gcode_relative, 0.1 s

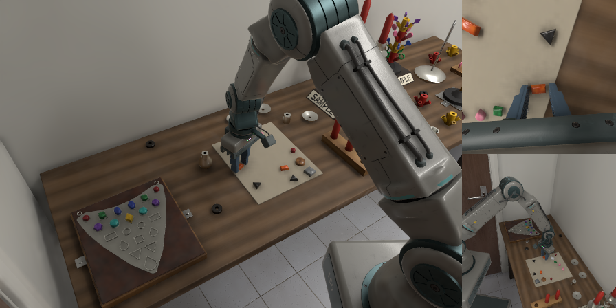R 320 -444 22, 1 0 -100, 68 74 1, 30. Base. Camera 381 229 746, -4 -70 -71, -100 3 2

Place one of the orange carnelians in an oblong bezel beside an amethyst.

G91 G1 X0.0 Y0.0 Z0.0 A0.0 B0.0 C0.0 S0.0
